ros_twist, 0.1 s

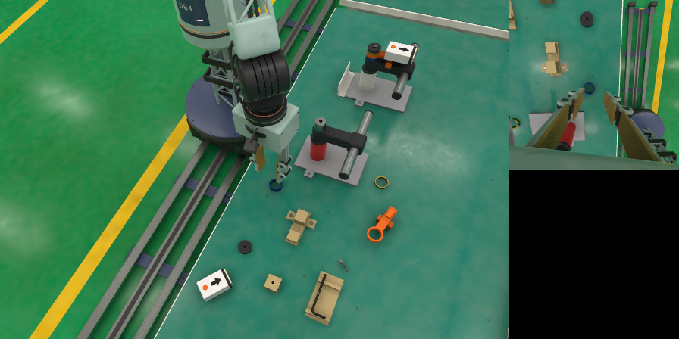R 641 539 76, -2 -2 -100, -15 -99 2, 52. Camera 1100 797 922, -44 -30 -85, -43 90 -9

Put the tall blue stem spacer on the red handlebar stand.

twist: {linear: {x: 0.017, y: 0.045, z: -0.071}, angular: {x: 0.00, y: 0.00, z: 0.00}}
gripper: {position: 0.052}
